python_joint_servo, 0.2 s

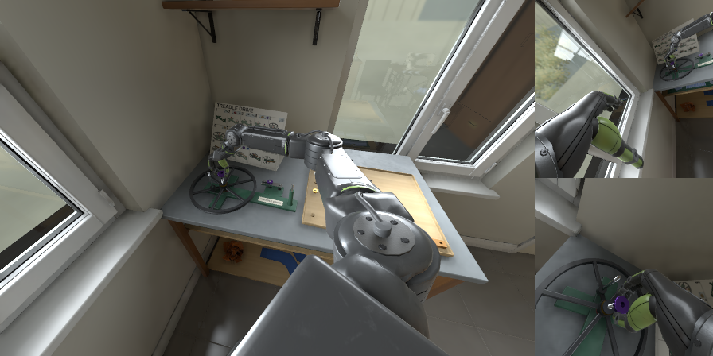R joints 74 54 -79 70 82 -49 -2, 616 -363 118, -2 -2 -100, 96 29 -2, 28, tips 15 24 125, 24 66 125, 6 68 125, -10 43 56, -22 42 51. L joints 115 84 -30 130 -54 102 -142, 206 271 499, 24 -11 -97, -87 43 -26, 96, tips 15 12 123, 21 -106 124, 4 -106 125, -13 -107 122, -28 -104 102. Torso joints 401. Base. Head -48 42. Camera 77 -62 617, 50 -55 -67, -74 -67 0
right.servo_j([1.287, 0.934, -1.376, 1.214, 1.433, -0.856, -0.034])
right.gripper.move(0.028)
right.move_thumb(0.015, 0.024, 0.125)
right.move_index(0.024, 0.066, 0.125)
right.move_middle(0.006, 0.068, 0.125)
right.move_ring(-0.010, 0.043, 0.056)
right.move_little(-0.022, 0.042, 0.051)
left.servo_j([2.009, 1.475, -0.530, 2.270, -0.940, 1.783, -2.486])
left.gripper.move(0.096)
left.move_thumb(0.015, 0.012, 0.123)
left.move_index(0.021, -0.106, 0.124)
left.move_middle(0.004, -0.106, 0.125)
left.move_ring(-0.013, -0.107, 0.122)
left.move_little(-0.028, -0.104, 0.102)
torso.move(0.401)
base.move(0.000, 0.000, 0.000)
head.move(-0.836, 0.734)

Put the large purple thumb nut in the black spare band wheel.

right.servo_j([1.272, 0.925, -1.377, 1.210, 1.430, -0.847, -0.026])
right.gripper.move(0.013)
right.move_thumb(0.016, 0.039, 0.121)
right.move_index(0.023, 0.060, 0.124)
right.move_middle(0.006, 0.060, 0.122)
right.move_little(-0.021, 0.041, 0.052)
